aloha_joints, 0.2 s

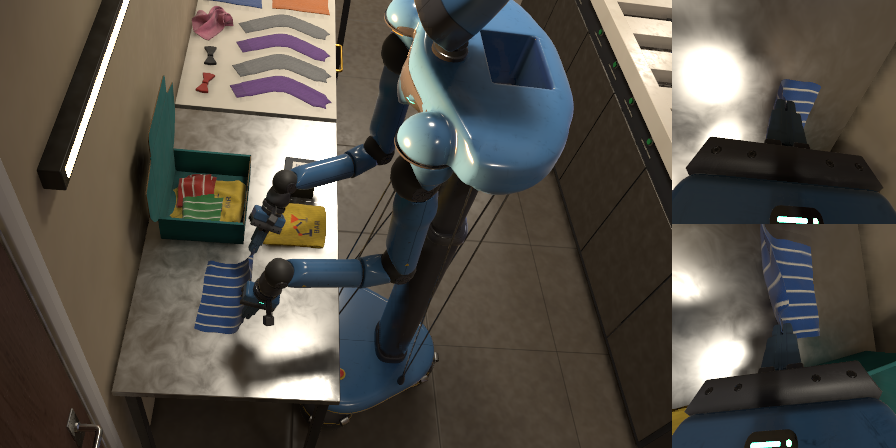R joints -29 -7 101 18 -61 109, 431 48 121, 35 50 -79, 92 0 40, 2. L joints 11 -12 112 4 -80 -101, 432 271 122, 34 0 -94, 94 0 34, 2. Torso joints 813. Base. Camera 388 1124 1653, -11 -61 -79, -99 0 13
[0.198, -0.207, 1.951, 0.069, -1.401, -1.771, 0.02, -0.508, -0.119, 1.762, 0.312, -1.062, 1.895, 0.02, 0.813, 0.000, 0.000, 0.000]

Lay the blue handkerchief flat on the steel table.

[0.212, -0.258, 1.933, 0.074, -1.334, -1.791, 0.00, -0.539, -0.160, 1.739, 0.303, -0.987, 1.904, 0.00, 0.813, 0.000, 0.000, 0.000]
